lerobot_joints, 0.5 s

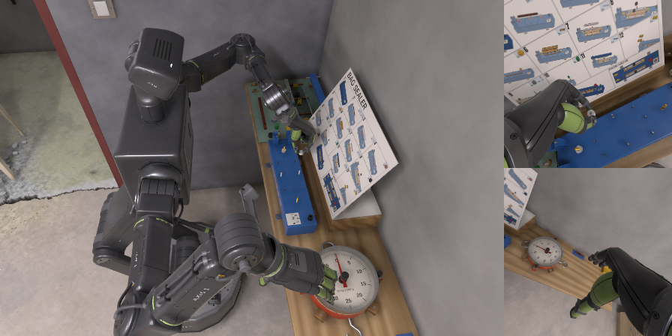R joints -9 99 62 93 97 -105 11, 343 -478 429, 0 0 -100, 100 0 0, 96, tips 15 -12 123, 21 106 124, 4 106 125, -13 107 122, -28 104 102. L joints 88 46 -88 121 56 -72 89, 474 93 138, -1 -27 -96, -100 -6 3, 4, tips 15 -32 125, 16 -59 126, 6 -44 69, -10 -41 62, -21 -39 56. Torso joints 425. Base. Camera 233 -730 1095, 5 62 -79, 100 -5 3
{"right_j1.pos": -9.3, "right_j2.pos": 99.3, "right_j3.pos": 62.3, "right_j4.pos": 93.1, "right_j5.pos": 97.4, "right_j6.pos": -105.1, "right_j7.pos": 11.5, "right_grip.pos": 100, "right_thumb_x.pos": 15.0, "right_thumb_y.pos": -12.0, "right_thumb_z.pos": 123.1, "right_index_x.pos": 21.1, "right_index_y.pos": 105.6, "right_index_z.pos": 124.2, "right_middle_x.pos": 4.0, "right_middle_y.pos": 106.3, "right_middle_z.pos": 125.3, "right_ring_x.pos": -12.5, "right_ring_y.pos": 106.7, "right_ring_z.pos": 121.6, "right_little_x.pos": -28.1, "right_little_y.pos": 104.4, "right_little_z.pos": 102.2, "left_j1.pos": 88.5, "left_j2.pos": 45.9, "left_j3.pos": -88.4, "left_j4.pos": 121.1, "left_j5.pos": 55.8, "left_j6.pos": -71.7, "left_j7.pos": 89.1, "left_grip.pos": 4, "left_thumb_x.pos": 14.9, "left_thumb_y.pos": -32.4, "left_thumb_z.pos": 124.5, "left_index_x.pos": 15.7, "left_index_y.pos": -58.9, "left_index_z.pos": 125.6, "left_middle_x.pos": 6.2, "left_middle_y.pos": -44.0, "left_middle_z.pos": 69.3, "left_ring_x.pos": -9.5, "left_ring_y.pos": -41.2, "left_ring_z.pos": 61.6, "left_little_x.pos": -20.9, "left_little_y.pos": -39.4, "left_little_z.pos": 56.1, "t1.pos": 424.7, "forward.pos": 0.0, "left.pos": 0.0, "turn_left.pos": 0.0}

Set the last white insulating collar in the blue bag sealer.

{"right_j1.pos": -9.2, "right_j2.pos": 99.3, "right_j3.pos": 62.3, "right_j4.pos": 93.2, "right_j5.pos": 97.5, "right_j6.pos": -105.2, "right_j7.pos": 11.6, "right_grip.pos": 100, "right_thumb_x.pos": 14.9, "right_thumb_y.pos": -12.0, "right_thumb_z.pos": 123.1, "right_index_x.pos": 21.1, "right_index_y.pos": 105.6, "right_index_z.pos": 124.2, "right_middle_x.pos": 3.9, "right_middle_y.pos": 106.3, "right_middle_z.pos": 125.3, "right_ring_x.pos": -12.6, "right_ring_y.pos": 106.7, "right_ring_z.pos": 121.6, "right_little_x.pos": -28.2, "right_little_y.pos": 104.3, "right_little_z.pos": 102.2, "left_j1.pos": 88.0, "left_j2.pos": 23.0, "left_j3.pos": -90.4, "left_j4.pos": 114.6, "left_j5.pos": 50.6, "left_j6.pos": -80.9, "left_j7.pos": 104.7, "left_grip.pos": 0, "left_thumb_x.pos": 15.3, "left_thumb_y.pos": -36.0, "left_thumb_z.pos": 123.7, "left_index_x.pos": 15.8, "left_index_y.pos": -55.7, "left_index_z.pos": 124.6, "left_middle_x.pos": 6.1, "left_middle_y.pos": -43.7, "left_middle_z.pos": 69.7, "left_ring_x.pos": -9.6, "left_ring_y.pos": -40.9, "left_ring_z.pos": 61.8, "left_little_x.pos": -21.4, "left_little_y.pos": -39.4, "left_little_z.pos": 56.8, "t1.pos": 424.7, "forward.pos": -0.2, "left.pos": -0.1, "turn_left.pos": 0.0}
